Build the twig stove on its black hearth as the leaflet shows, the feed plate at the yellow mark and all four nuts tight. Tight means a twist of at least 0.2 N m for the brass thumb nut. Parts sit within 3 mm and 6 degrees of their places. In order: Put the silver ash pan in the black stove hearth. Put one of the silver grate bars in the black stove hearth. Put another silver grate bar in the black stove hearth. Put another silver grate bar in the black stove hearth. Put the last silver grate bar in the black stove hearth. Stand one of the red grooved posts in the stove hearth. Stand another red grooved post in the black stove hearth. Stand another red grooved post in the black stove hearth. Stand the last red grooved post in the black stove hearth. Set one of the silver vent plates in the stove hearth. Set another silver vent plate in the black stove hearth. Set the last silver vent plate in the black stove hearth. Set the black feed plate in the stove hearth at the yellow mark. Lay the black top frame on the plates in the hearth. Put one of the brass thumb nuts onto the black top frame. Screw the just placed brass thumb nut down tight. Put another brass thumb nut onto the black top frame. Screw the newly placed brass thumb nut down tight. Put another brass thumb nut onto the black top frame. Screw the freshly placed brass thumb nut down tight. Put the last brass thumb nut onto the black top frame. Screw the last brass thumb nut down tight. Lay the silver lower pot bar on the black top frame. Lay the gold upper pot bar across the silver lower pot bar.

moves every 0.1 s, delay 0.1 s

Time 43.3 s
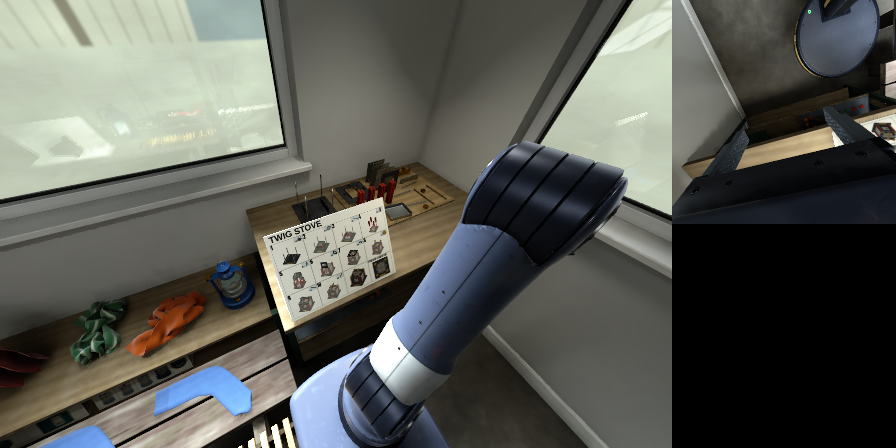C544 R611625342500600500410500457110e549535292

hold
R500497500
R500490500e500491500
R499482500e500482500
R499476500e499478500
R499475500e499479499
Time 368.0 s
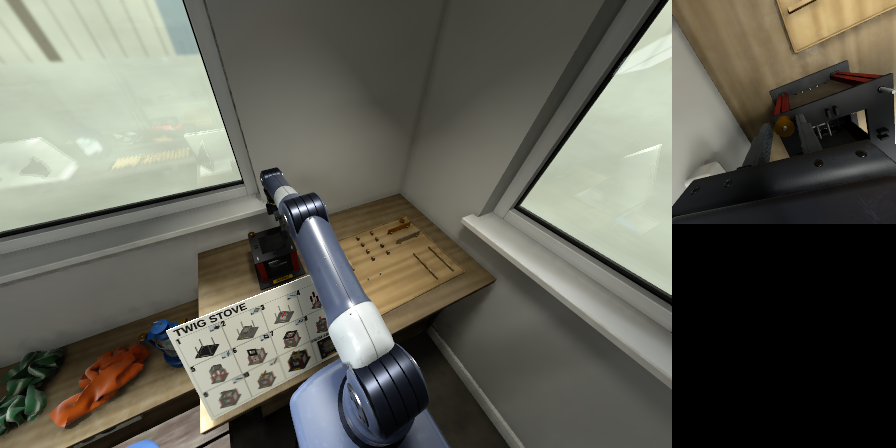C544 R444669420500600500534500406036e483588347

R504473496500503500500
R507470492499506501500
R511480487498510501500
R515494483497513501496
R517501481496516502500
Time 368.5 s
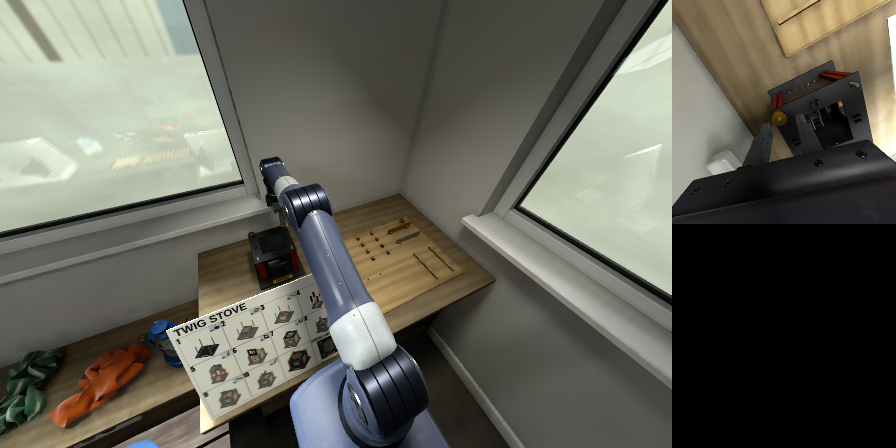C544 R447657417499600499526499403036e485579344

R519502479496518502500
R519503479496518501500
R519503479495517501500
R518503479495517501500
R519503479495518501500
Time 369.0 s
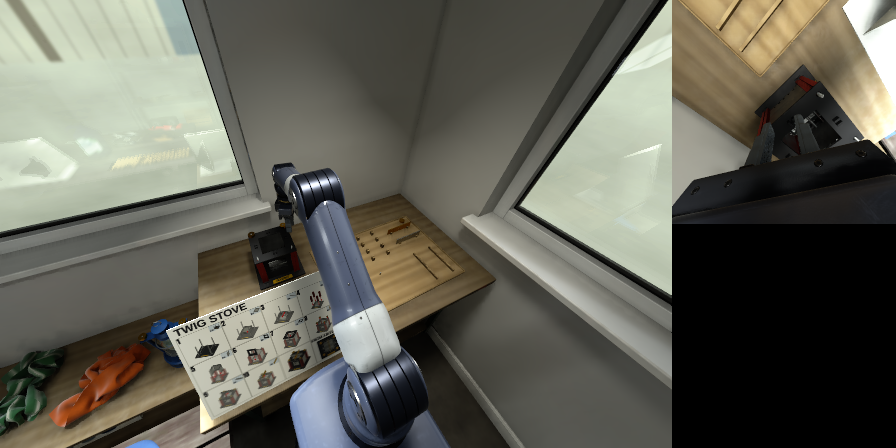C544 R457659405494599491491491401032e493565338

R519503478495518501500
R519503479495517500500
R519502479495517500500
R519503479494517500500
R518503479494517500500
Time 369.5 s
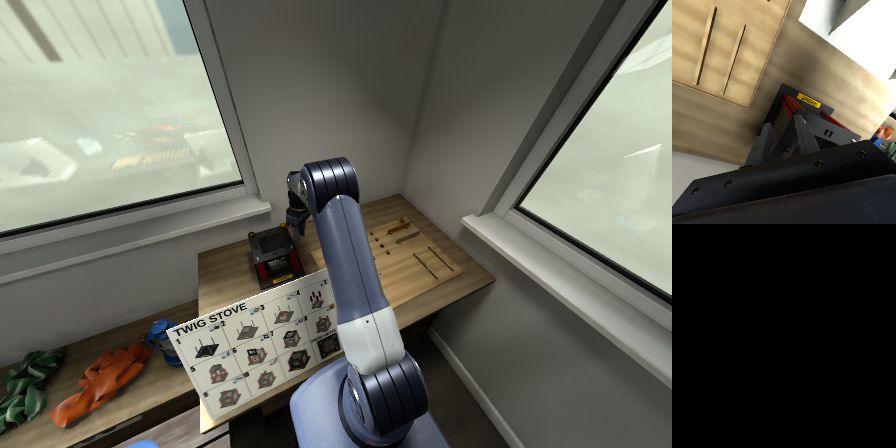C544 R467661393490598485458482411032e500558334

R518502479494517499500
R519502478494517499500
R519503479494517499500
R519503479494517498500
R519503479494517498500
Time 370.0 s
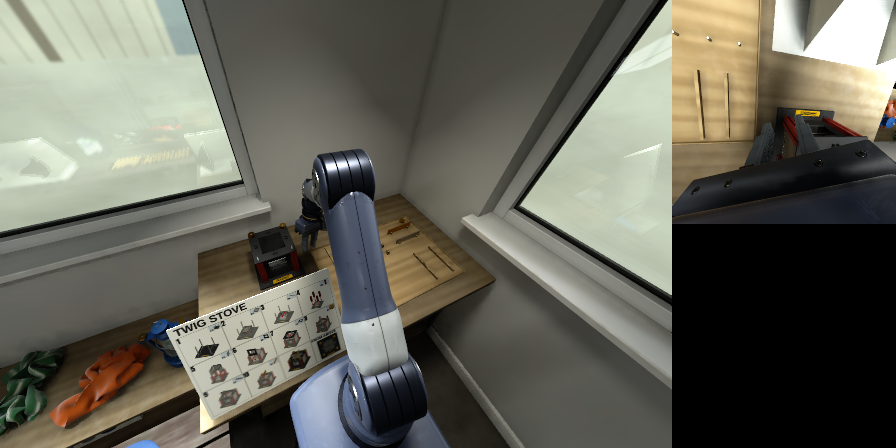C544 R477663382485596478432474432032e505553331

R518503479494517498500
R519503479493517498500
R519503479493517498500
R519503479493516497500
R518502479493516497500
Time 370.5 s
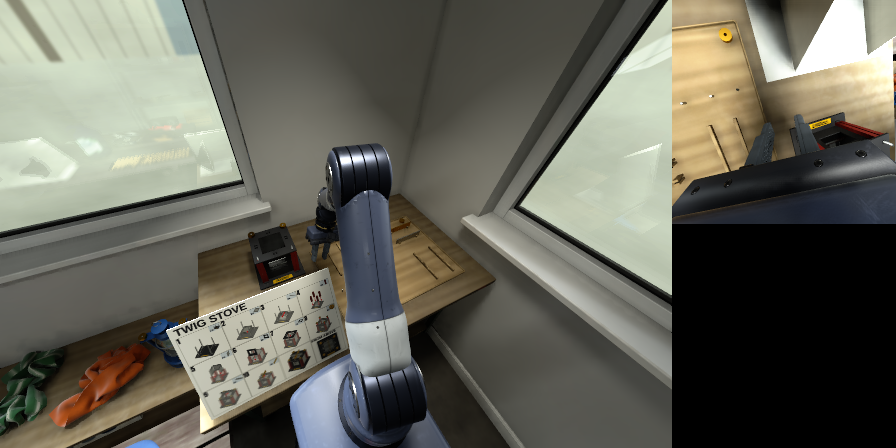C544 R487665371481594472413470461032e511549328

R518503479492516497500
R519503479492517497500
R519503479492516497500
R518503479493516496500
R518503479492516496500
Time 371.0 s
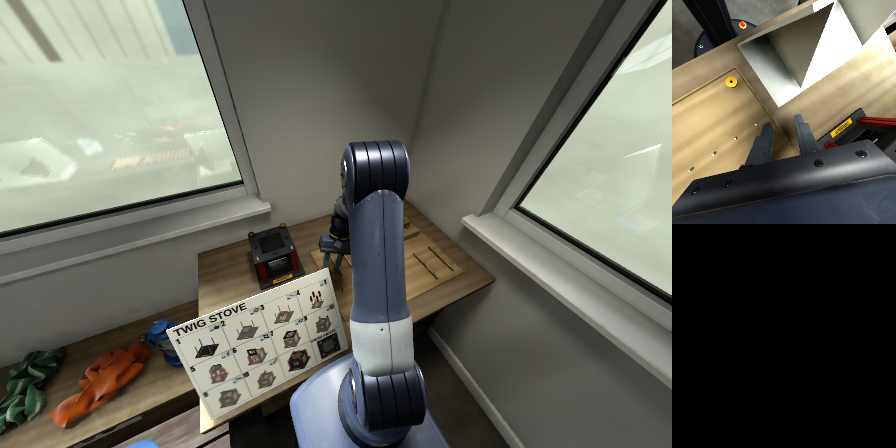C544 R497666360476591465404472494032e517547326

R518503479492515496500
R519503480492515495500
R518502480492515495500
R518503479491516495500
R519505479491516495500
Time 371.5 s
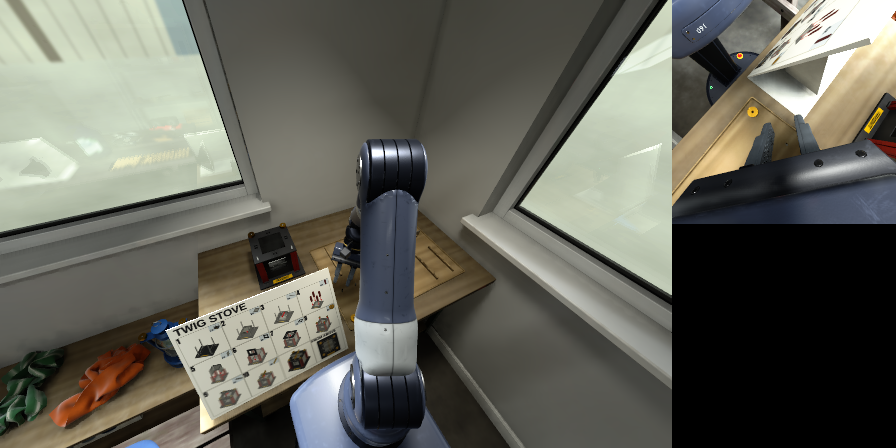C544 R507668349472587459405482527032e523546325

R519508479492515495500
R518518480492514495500
R516530482492513495500
R512540487494509496500
R508544492496505497500
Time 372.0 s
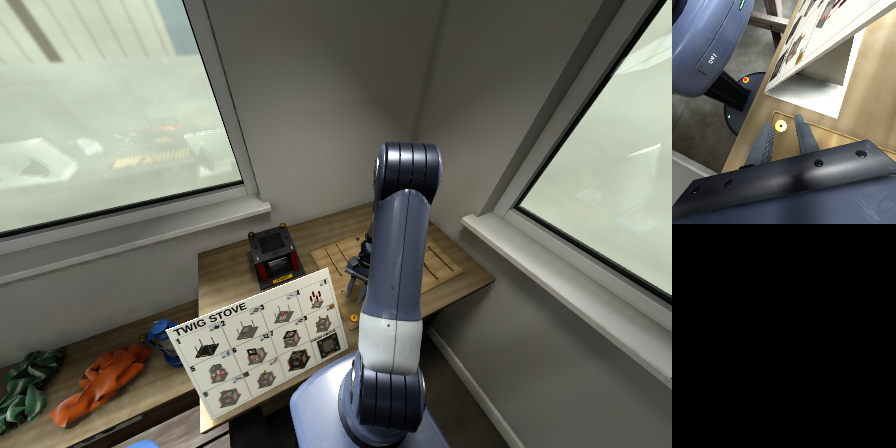C544 R516679338468583454415497553032e531554333

R504536496498503498500
R501522499
R500510499
R500503499
hold
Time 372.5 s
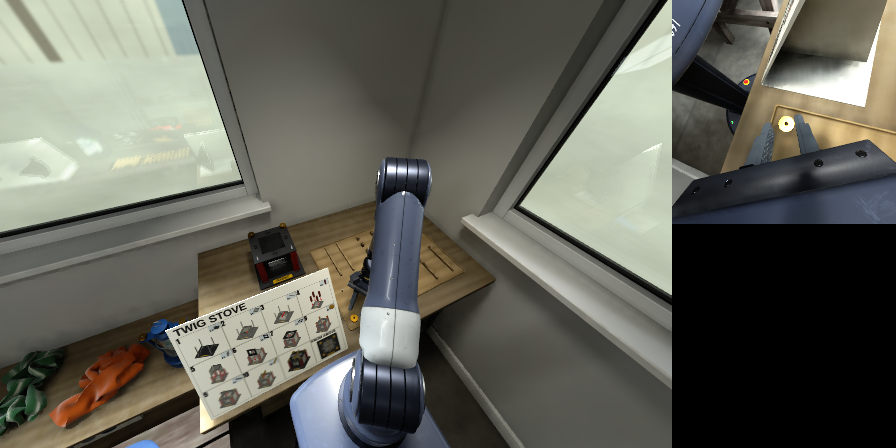C544 R517693337468582453417500556032e533562341

hold
hold
hold
hold
R499500500
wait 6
R500492499500500500503
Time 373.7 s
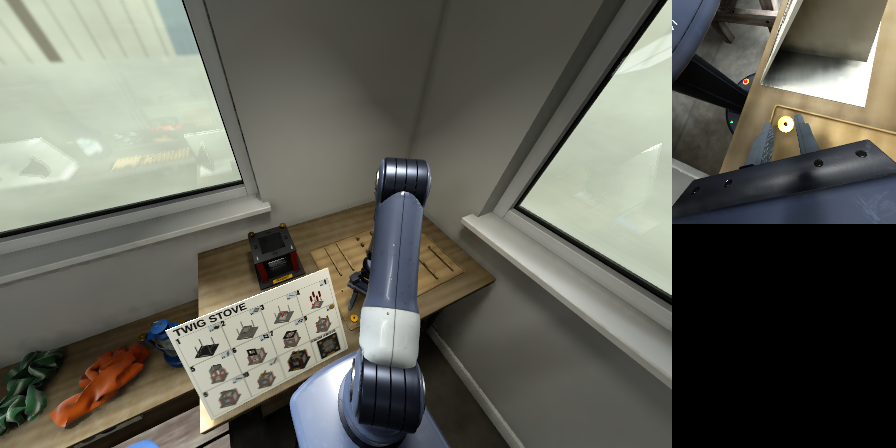C544 R517693337469583453417500556032e532562341

R500484499500501500500
R499479498500505500500
R499478498500509500500
R498483498501512500500
R497492498500513500500
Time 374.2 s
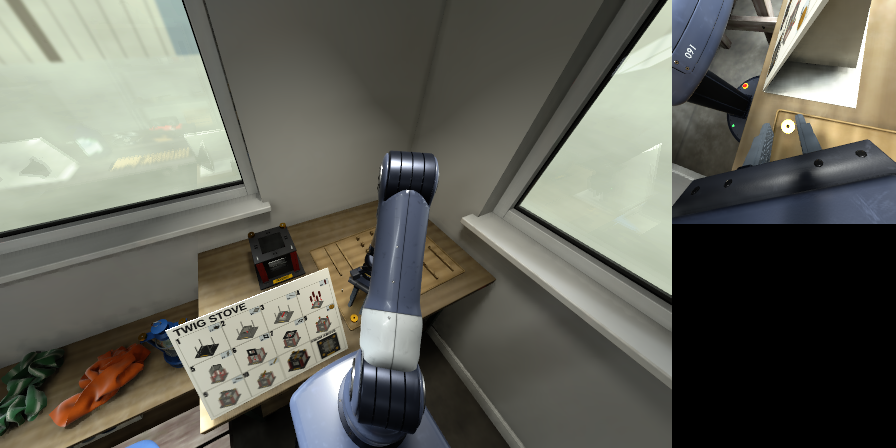C544 R517685336465583455421500562035e533556335

R498509498500512501500
R498523499500509501500
R499524499500505500500
R500518500500502500500
R500509500
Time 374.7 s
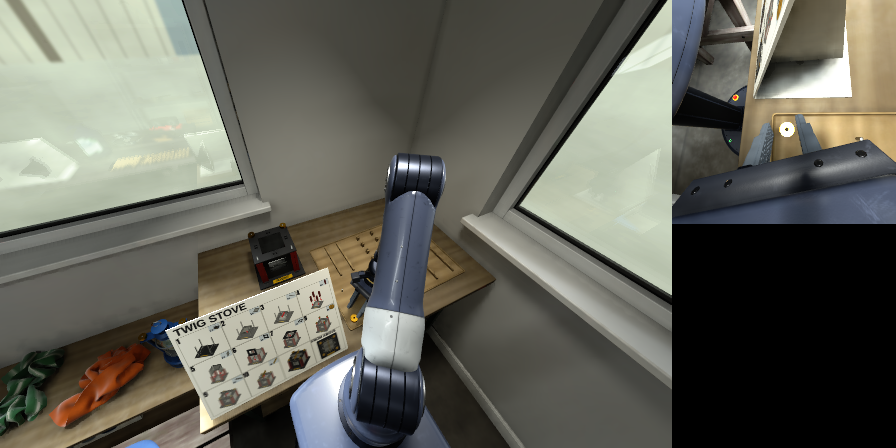C544 R515691336457582463434500575035e537560339

hold
hold
hold
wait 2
R501500500500500500497
hold
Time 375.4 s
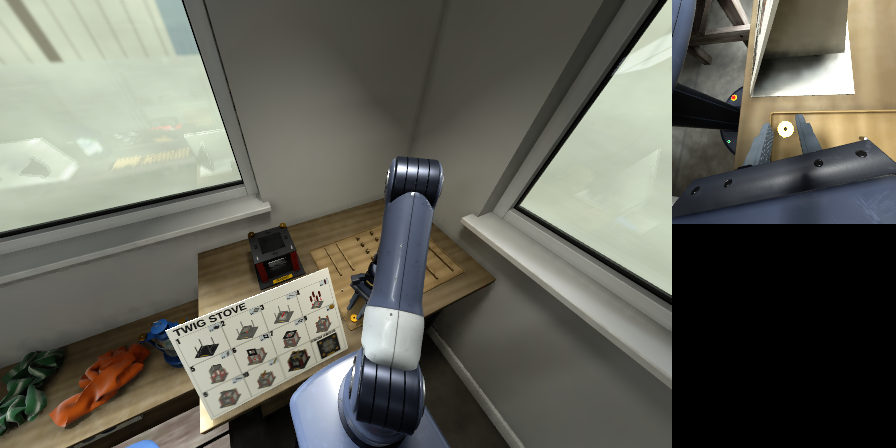C544 R516693336457582463434500576032e537561339

hold
R500499500
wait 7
R501505499
R502511498
R502516499
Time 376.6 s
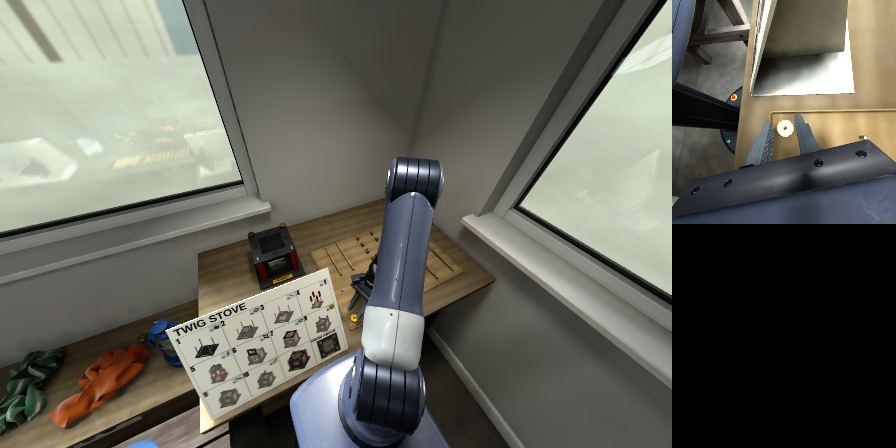C544 R516693336457582463434500576032e537562340

R501518499
R500516499
R501512500
R501506500
hold
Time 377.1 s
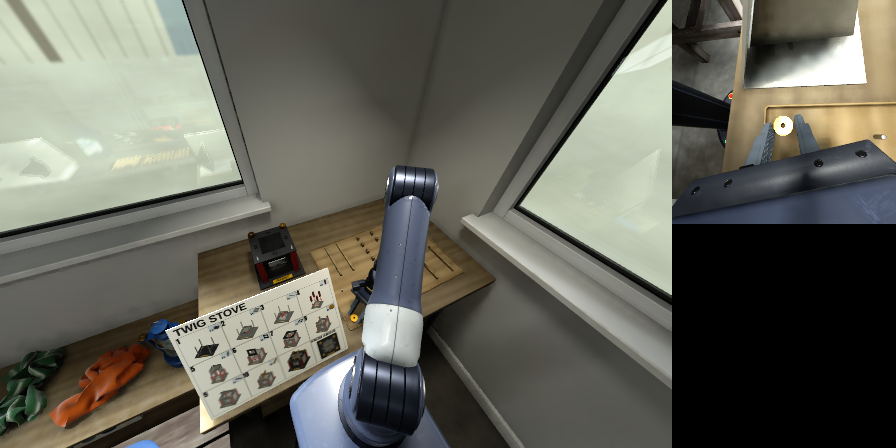C544 R516702336457582463435500576032e539570345

hold
R500499499500500500468
hold
hold
hold
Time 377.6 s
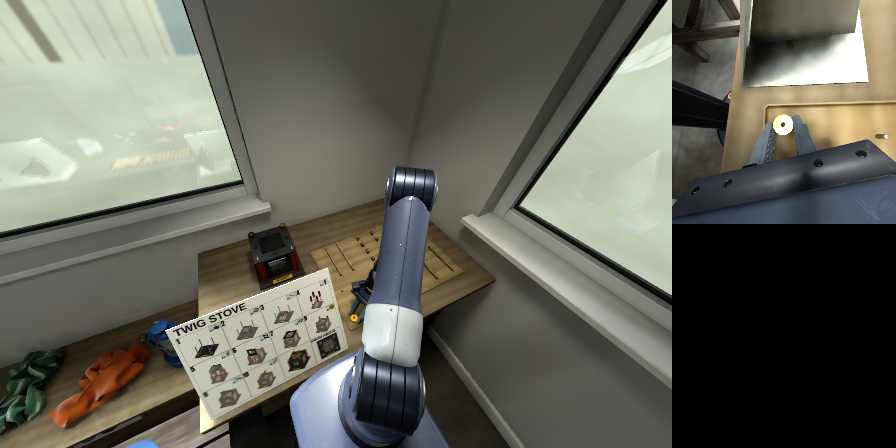C544 R516702336457582463435500576026e539570345

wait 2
R500492499
R500482499
R500467499
R499456500
R497450503500499500500
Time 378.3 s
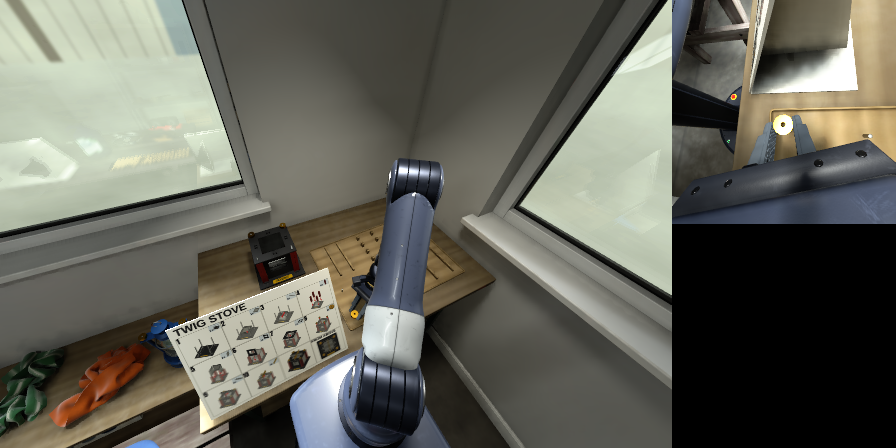C544 R516689336457583463435500576026e537558336

R493451507500497500500
R487454515500495500500
R482460525501494500500
R476472533501492499500
R472482538501491499500
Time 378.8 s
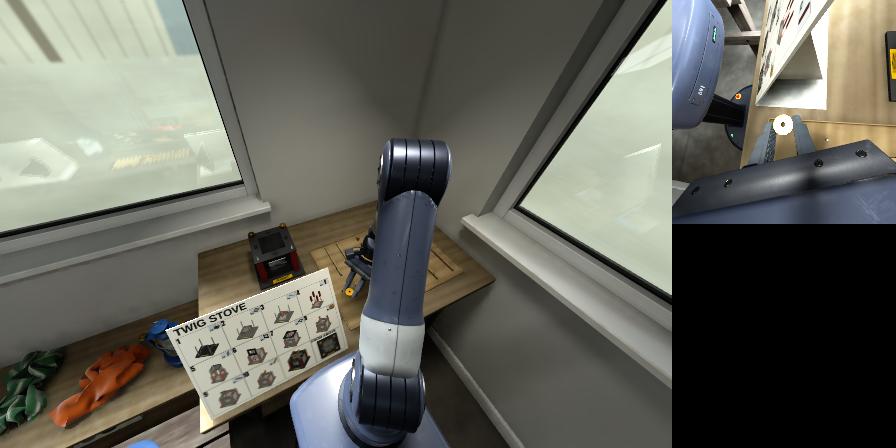C544 R508667347462584461427500569026e527546324

R470490540501491500500
R469494540501490500500
R466495538501489500500
R463495535501489500500
R461495530500490500500
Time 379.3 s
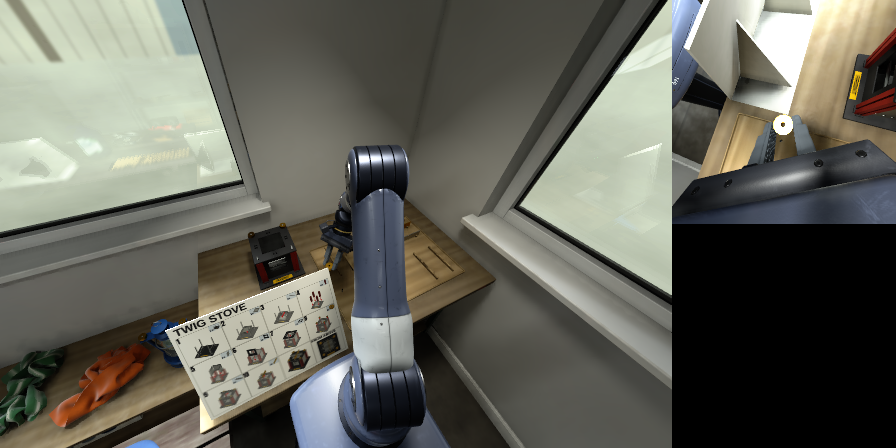C544 R491663368472585455415500553026e515554333

R458495526500489500500
R455495521500489500500
R452495515500489500500
R451494508500489501500
R450494503500489501500
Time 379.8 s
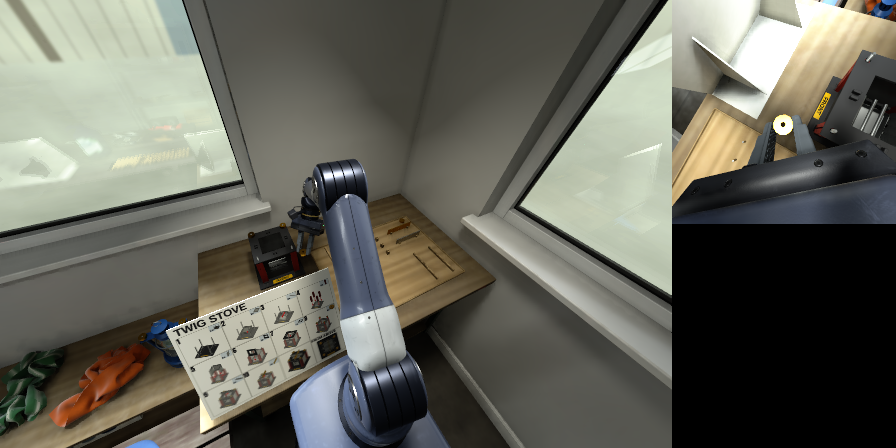C544 R465660378482584449406501534026e499565340

R451495499499490501500
R449495496499490501500
R449495495499490501500
R451495494498491501500
R460498495498493501500
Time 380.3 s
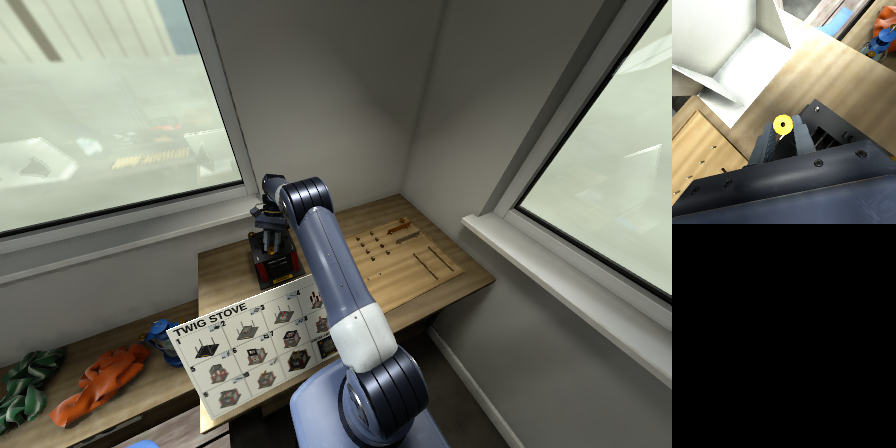C544 R438658377492583445401500515026e482577341

R469502497499494501500
R482508498499496501500
R493512498
R499509500
hold
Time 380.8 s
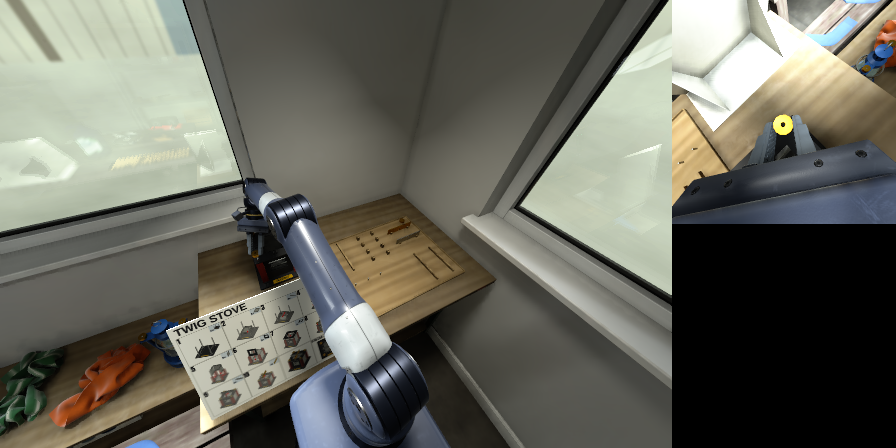C544 R428662376495582443400500509026e476586342

hold
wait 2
R502499499
hold
R502498499
hold
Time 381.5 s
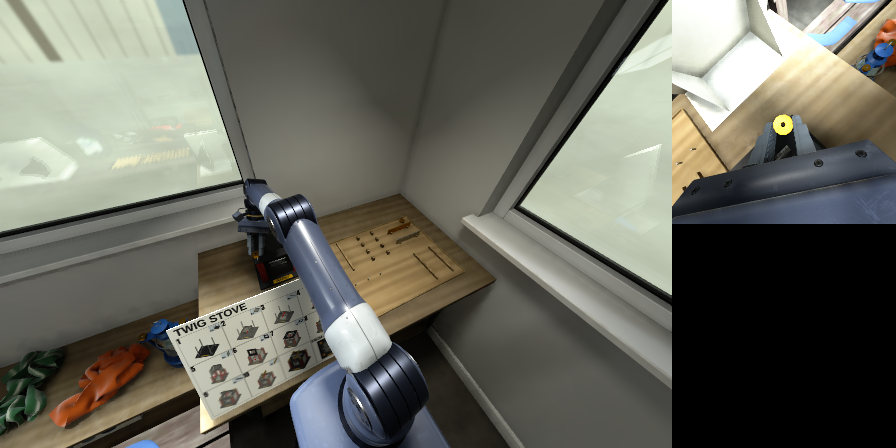C544 R428662376495582443400500509026e476586342

hold
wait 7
R501502500
R502505500
R502506500
R501505500
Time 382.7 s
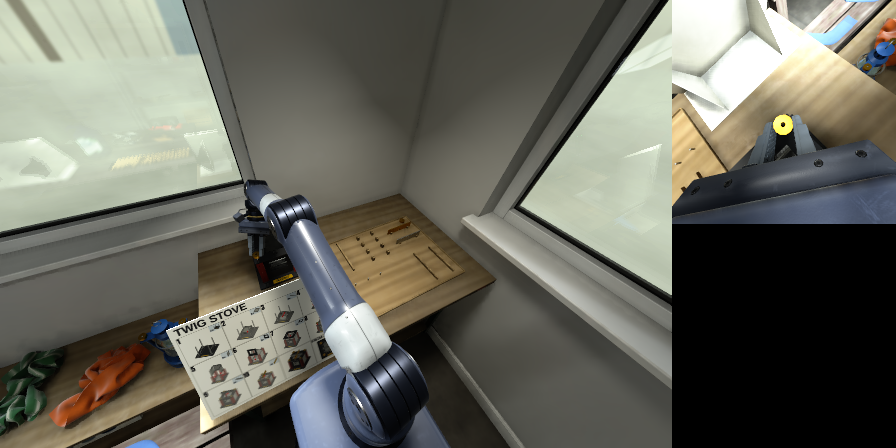C544 R429664376495582443400500509026e476587342

hold
R501500499
hold
hold
R501501500
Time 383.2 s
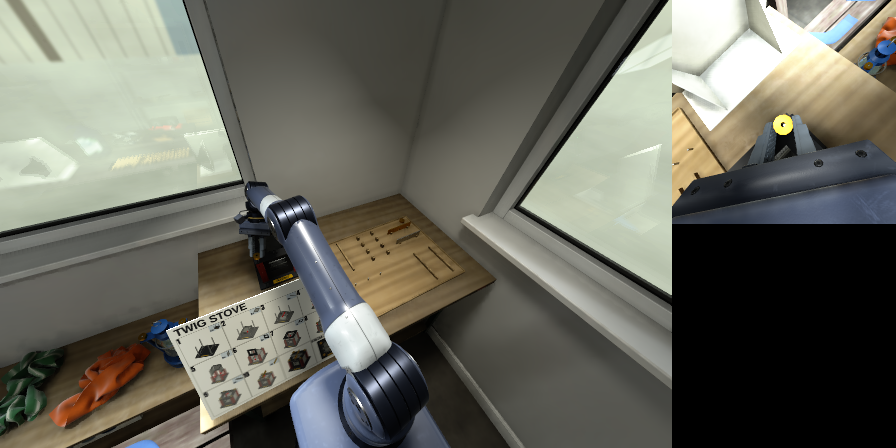C544 R428665376495582443400500509026e476587343

R501503500
R501504499
R501503499
R501502499
hold
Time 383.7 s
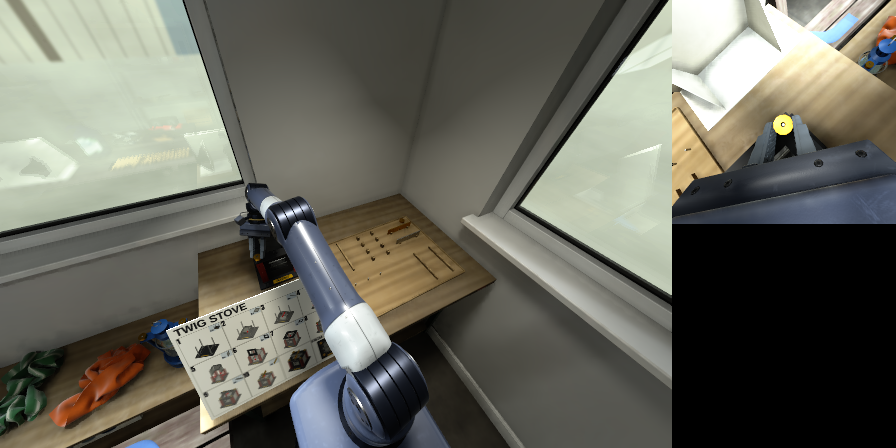C544 R428667376495582443400500509026e476588343

hold
R501501499500500500512
hold
hold
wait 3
R502499500503500500500
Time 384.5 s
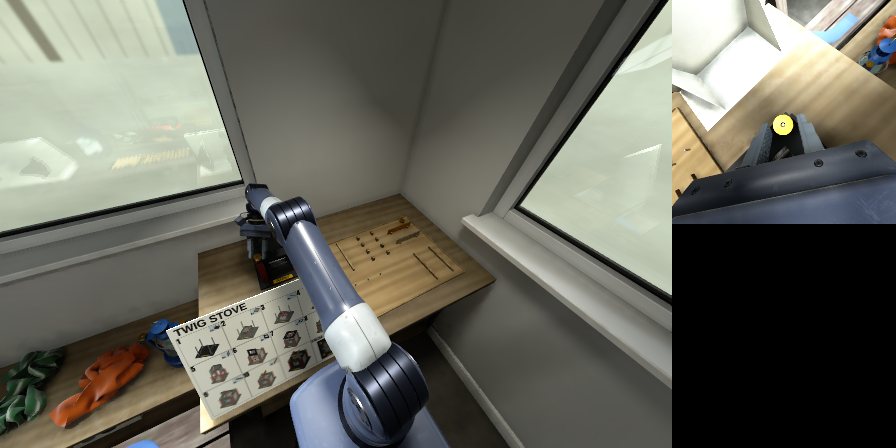C544 R428667376495582443400500509038e476588343

R502499500505500499500
R501499499507500499500
R500500499508500499500
R501500499508500500500
R501500499509500500500
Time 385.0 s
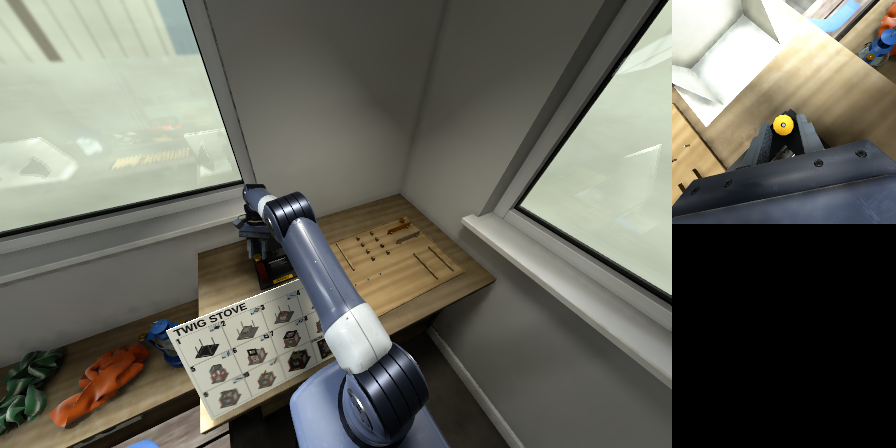C544 R428667376496588453400500509038e476581339

R501500500509500499500
R501499500508500499500
R501500500508500499500
R501499499509500500500
R501500499509500500500
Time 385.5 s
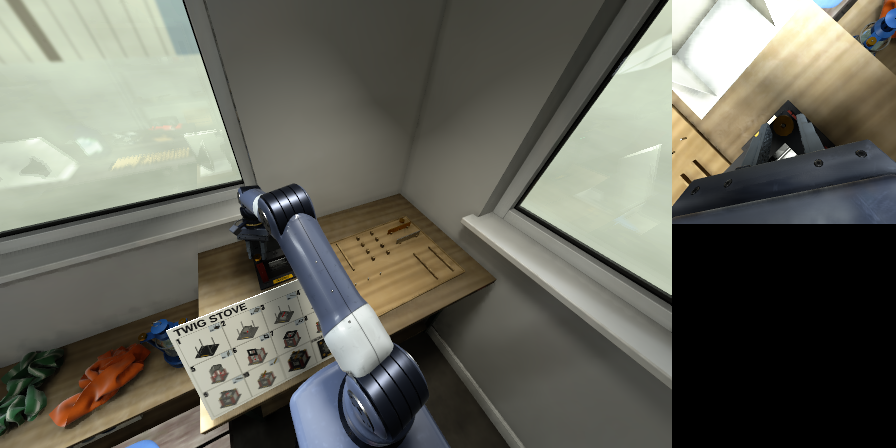C544 R429668376497594467400500509038e476572334

R501499499509500499500
R501500500509500499500
R501499500508500499500
R501499500508500499500
R501499500509500500500
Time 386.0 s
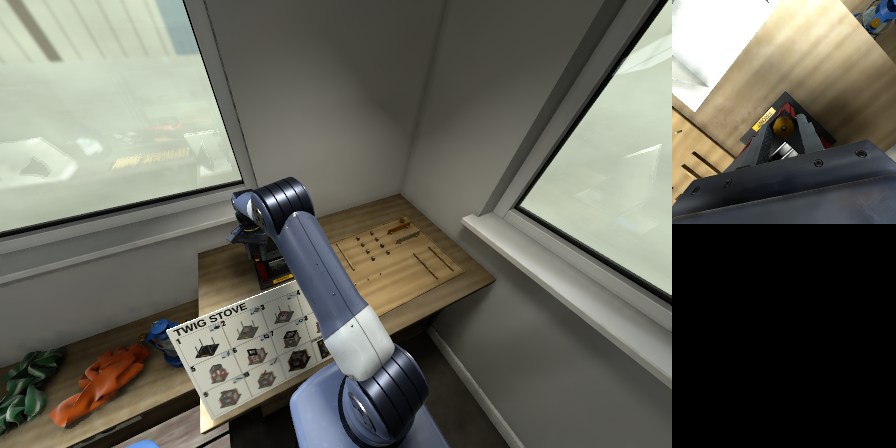C544 R428668377499599483400500509038e476566329

R501499499509500500500
R501499499508500499500
R501500500507500499500
R501499500506500500500
hold
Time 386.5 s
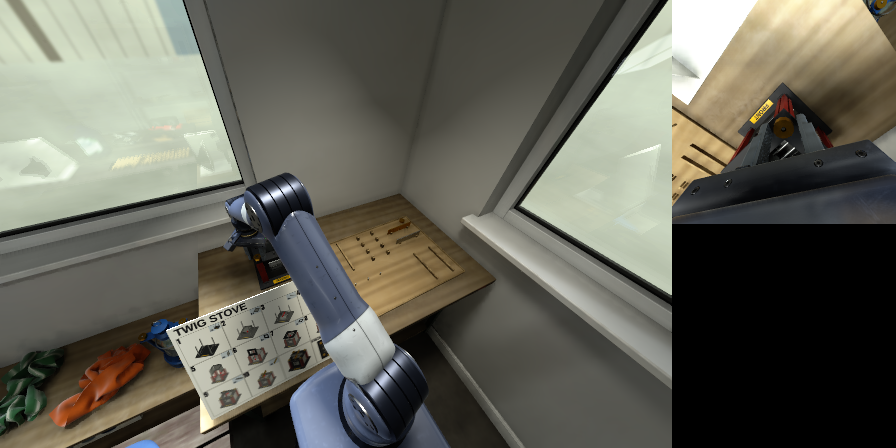C544 R428668377500600498400500509038e476562324

hold
hold
R501500499500486500495
R501500499501470500500
R501499500501459500500
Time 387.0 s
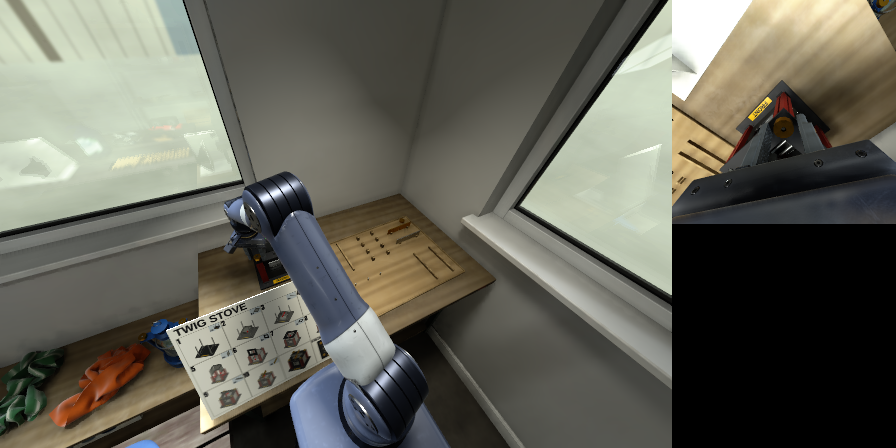C544 R428668377500600500400500493033e476561324

R502499500500454500500
R502499499500452500500
R501499499500450500500
R501499499500450500500
R501500499500450500500
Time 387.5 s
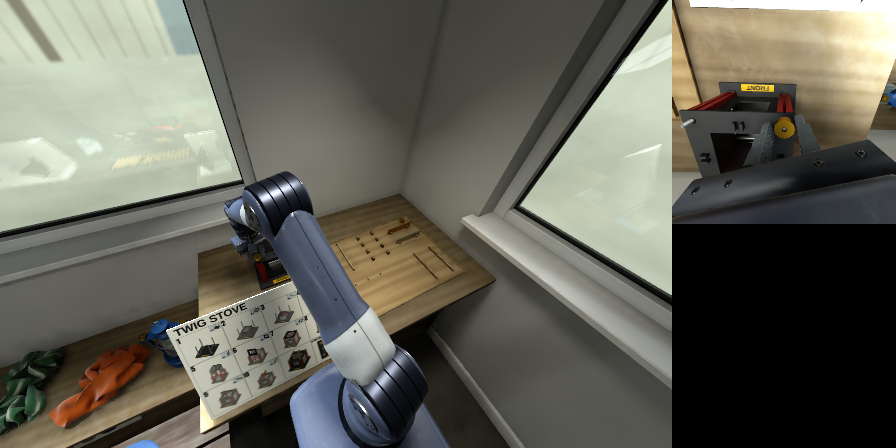C544 R428668377500600500442500419033e476562324

R501499500500451500500
R501499500500451500500
R501499499501451500500
R501499499501451500500
R501499499500452500500
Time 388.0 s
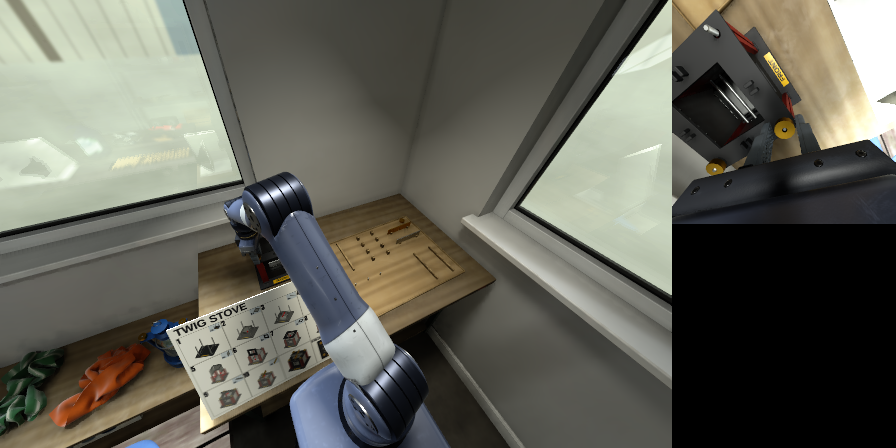C544 R428668377500600500523500403033e476562324

R501500500500451500500
R501499500500451500500
R502499499500451500500
R502499499500457501500
R501499500500467501467
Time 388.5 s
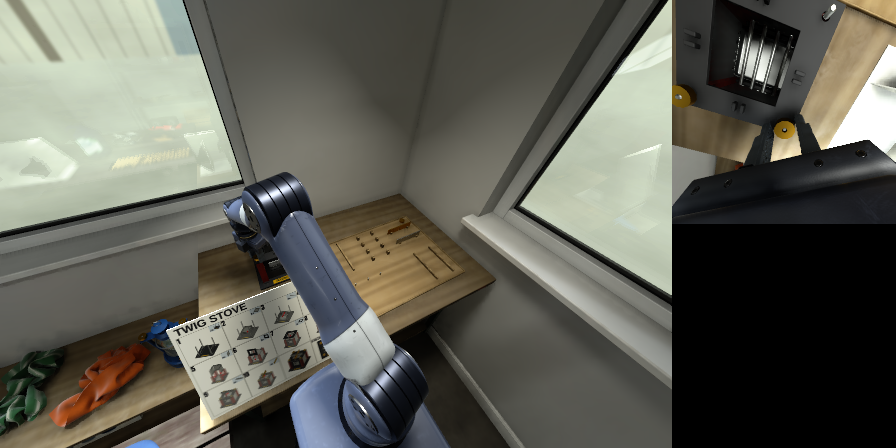C544 R429668377500600500594500467033e476562324

R501499500500494500500
R501499499500522500500
R501499499500539500500
R501499499500548500500
R501499499500551500500
